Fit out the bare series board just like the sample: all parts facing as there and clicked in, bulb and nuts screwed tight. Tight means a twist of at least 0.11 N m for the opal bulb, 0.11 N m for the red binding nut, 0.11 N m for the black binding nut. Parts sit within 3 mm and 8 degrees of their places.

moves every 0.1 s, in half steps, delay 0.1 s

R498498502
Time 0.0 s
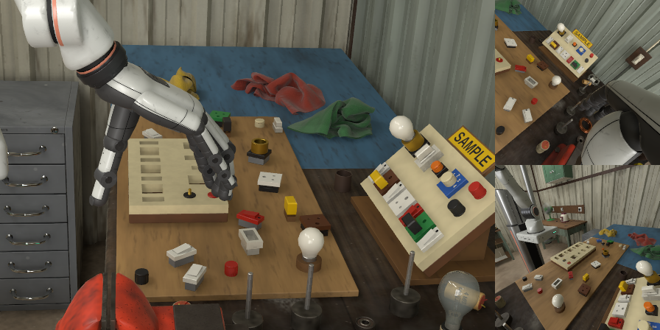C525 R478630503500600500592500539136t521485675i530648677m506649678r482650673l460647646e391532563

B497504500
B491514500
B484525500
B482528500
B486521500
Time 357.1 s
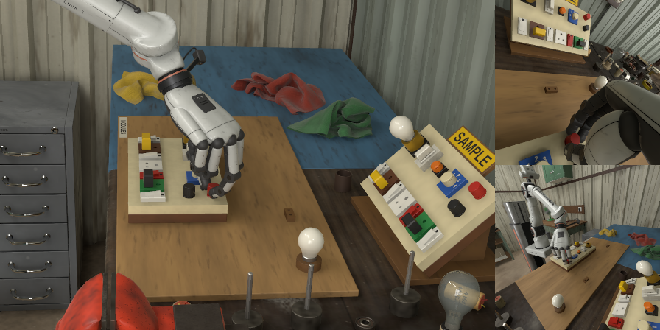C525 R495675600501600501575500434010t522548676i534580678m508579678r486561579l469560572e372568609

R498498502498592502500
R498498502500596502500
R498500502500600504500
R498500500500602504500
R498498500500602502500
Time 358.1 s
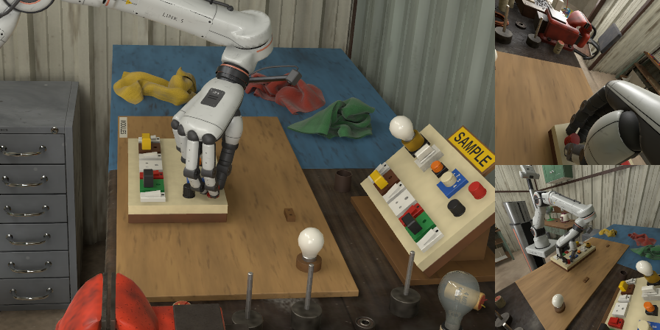C525 R495675601501600500445500416010t522548676i533580678m509579678r486561579l469560572e409587616

hold
Rt499508498i499496499m500495498
R498498502500498500500t500499500i500499500m500499500
R498498502500496500500i500501500m500501500
R498500500502492500500t500499500i500501500m500502500
R498498500502486500500t500498500i500502500m500502500
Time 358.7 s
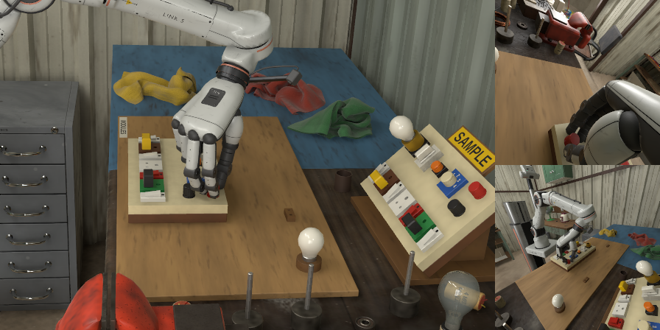C525 R495675601500600500447500415014t522546676i534582678m509581679r486561579l469560572e409587616

R496492500500480500500t500497500i500502500m500503500
R498486500500458498500t500494500i499508499m500510499r500498505l501498504
R498482498500422498500t500497500i499508499m500508499l500498504
R498484500500402498500t499500500i500505500r500498510l501497508
R498490500500400498500r500498507l500499505
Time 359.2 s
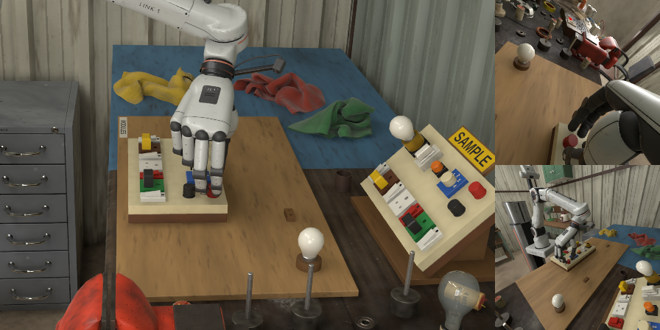C525 R495673601500600501490501400028t522541676i533590677m509590678r486559584l469558576e399579616

R498496500500402498500t500501500r500500505l500500504
R498496500500404498500r500500503l501500502
R498496500500406496500r500500503l501500502
R498496500500422496500l501500502
R496496500502436496500r500499502l500500502
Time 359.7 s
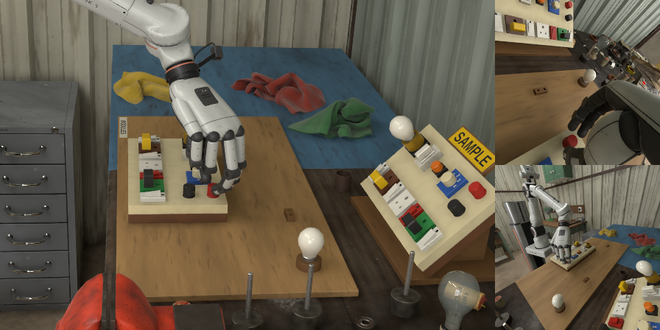C525 R495672601499600500572501431026t521543676i534591678m509590678r486558592l469556582e375569610

R496496500502444498500l500499502
R498498498502448498500
R500498498502456498500l501499501
R500496496502462498500
R498498498502464498500
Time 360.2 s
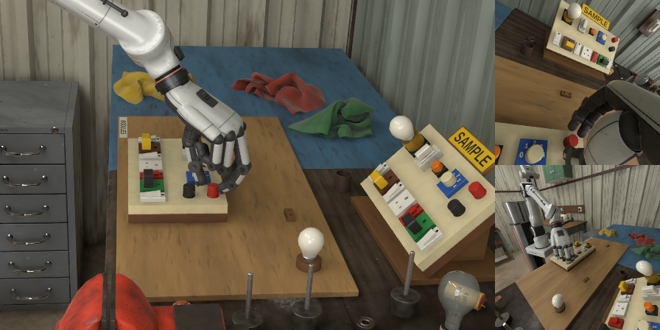C525 R495672601499600500596501473026t521543676i534591678m509590678r486557594l470555585e367567607

R498498498502464498500
R500498498502466498500
R500498498502466500500
R500500498502464500500
R500500498502462500500
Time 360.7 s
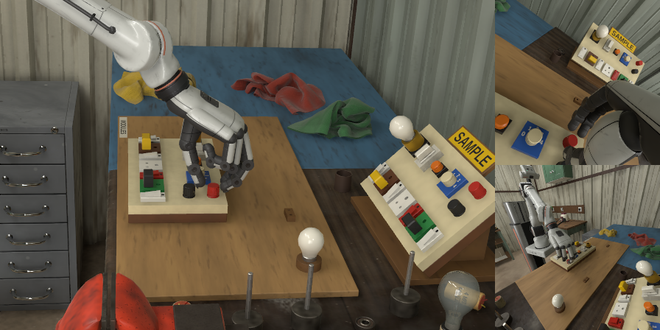C525 R495672601499600499600501507026t521543676i534591678m509590678r486557594l470555585e367567605

R500498498502462500500
R500498500502462500500
R500498500502462500500
R500498500504452500500
R500498500504442500500
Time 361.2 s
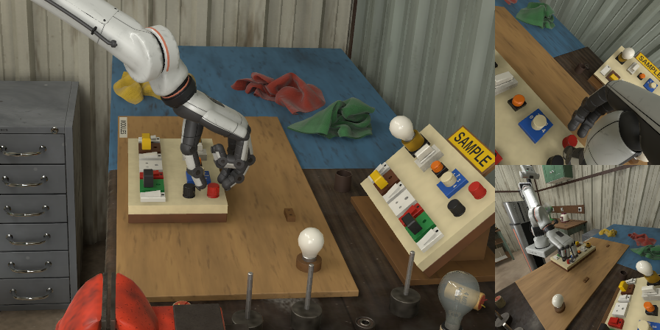C525 R495672600499600499590501543026t522543676i534591678m509590678r486557594l470555585e373568603

R500500498502436500500
R500502500502428502500
R500506500502416502500
R500510500502408502500
R500512498502404504500
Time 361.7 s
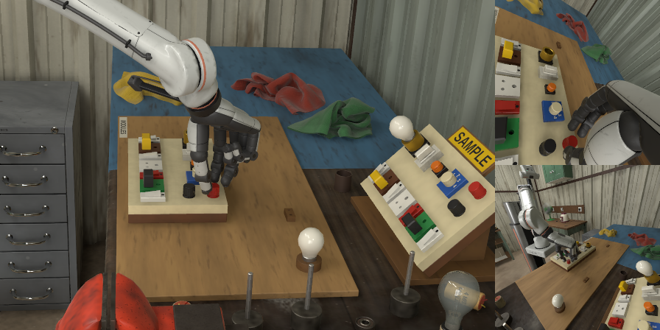C525 R495673601501600499541501591026t522543676i534591678m509590678r486557594l470555585e389574597

R500512500502414504500
R500508500502450504500
hold
hold
hold
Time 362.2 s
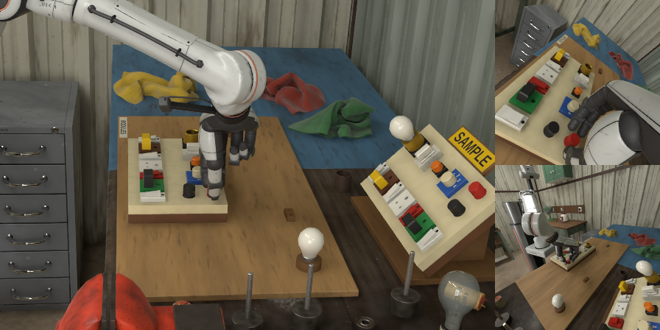C525 R495675601501600500493500600026t522543676i534591678m509590678r486557594l470555585e405585593

hold
Rm500499500
Rt500504500i500496500m500495500
hold
Rt500504500i500496500m500495500
Rt500499500i500496500m500495500
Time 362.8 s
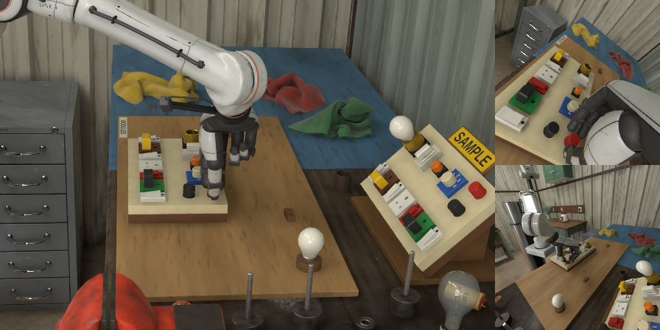C525 R495675601500600500493500600020t522545677i534587678m509586678r486557594l470555585e406585593

Ri500496500m500495500
Ri500495500m500495500
Ri500495500m500495500
Ri500495500m501500500
Rt501509498i499496499m500496498r500501499l500500499
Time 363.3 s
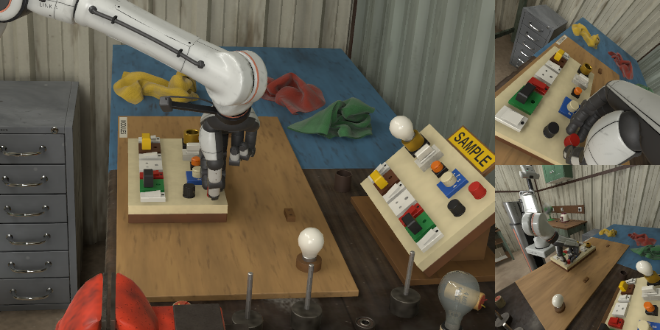C525 R495675601500600500493500600015t521544677i534581678m509580678r486557594l470555585e406585593

Rt502523493i498491496m499490495r500500496l500501497
Rt503531489i497487494m499485492r500500496l501501496
Rt502524492i497489495m499488494r500500496l501501496
Rt502524492i497488495m499488494r500500496l501501496
Rr500500496
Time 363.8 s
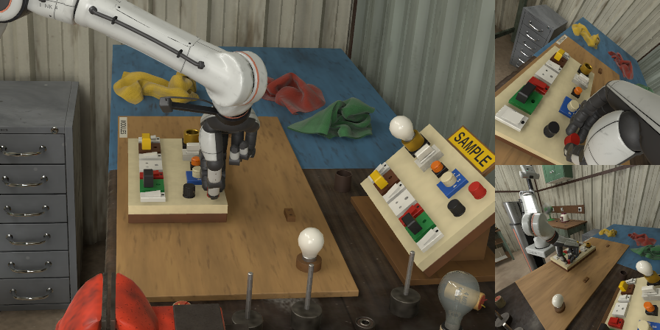C525 R495675601500600500493500600010t522548676i534580677m509578677r486557590l470556581e406585593

R498496500500514500500t501524492i498488496m500489495r500501496l500501497
R498496498500532500500r500501496l500501497
R498496498500558500500t501525492i497487496r500501496l500501497
R496496500498580500500t501528490i497486494m499486493r500501496l500501497
R496498500498590498500t501532488i496484493m499485492l500501497
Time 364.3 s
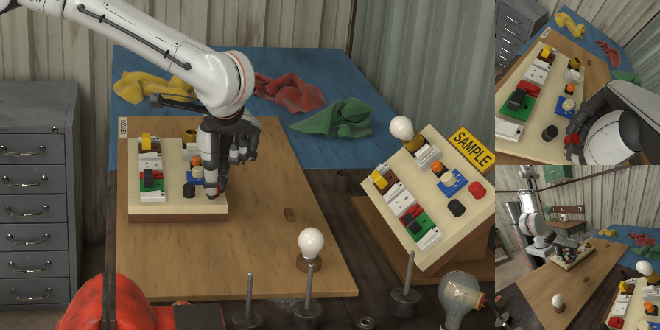C525 R495675600499600500517500599010t523548676i534580678m509578677r486558583l470558575e400581593

R496498500498592496500t502534487i496483493m499483492r499502498l500501498
R496496500500586496500m499484492
R494496500500572498500t501534486r499502499
R496498500498566498500r500502499
R496498502498558498500
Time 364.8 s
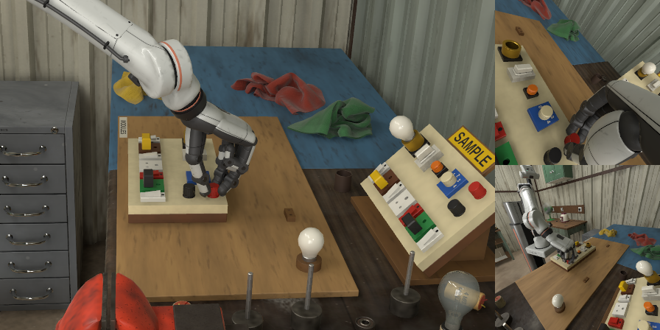C525 R495675600499600501582500557009t523548676i533580678m509578678r486560580l469559572e379570600

R496498502498546498500
R496498502498538500500
R498498502498536500500
R498498500498536500500
R498498500498536500500
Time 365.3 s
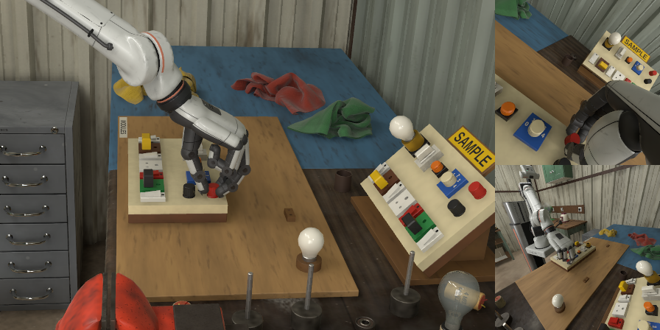C525 R495675600500600501599500516009t522549676i533580678m509579678r486561580l469559572e370568604

R498498502498536502500
R498498502498534502500
R498498500498534500500
R498498500500534500500t505533487m498481490
R498498500500536502500
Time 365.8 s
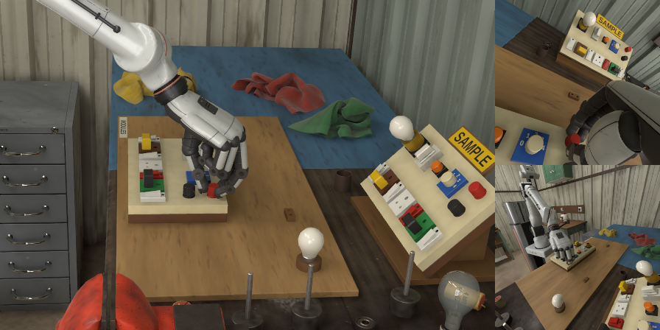C525 R495675600500600501599500483010t518549676i533580678m509580678r486561580l469559572e368567606

R498498500498542502500
R500498500498546502500t510532487
R500498500498548500500
R500498498498550500500
R500498498498554500500t513532487m501483491
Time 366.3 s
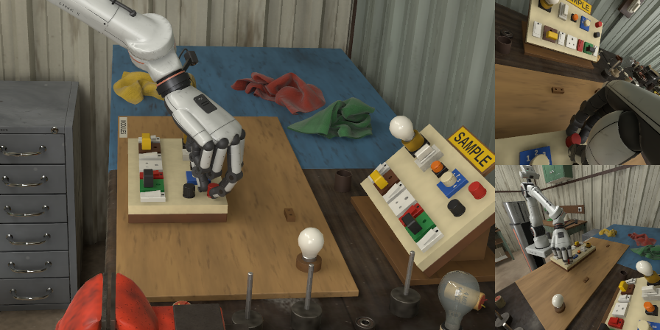C525 R495675601500600501584500446007t514550675i533578677m506578677r486561580l469559572e370568608

R500498498500556502500
R498498498500556502500
R498498500500548502500t515532488m500481491
R498498500500528502500
Rt520532488m499479490
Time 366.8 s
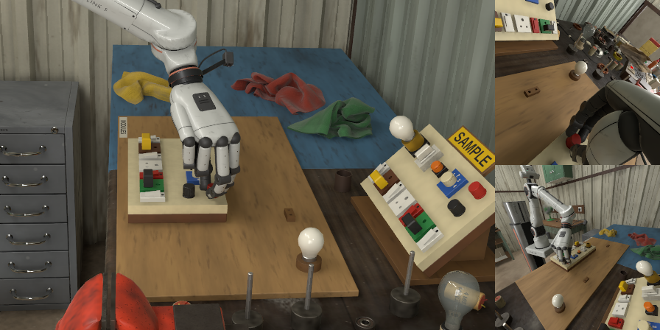C525 R495675601501600500549500413006t511550674i533576677m508580678r486561580l469559572e380570611

hold
Rt522533487
Rt515522494i498491497m501487494
Rt503505499i499498499m501497499
R496496500t500499500i500501500m501501500
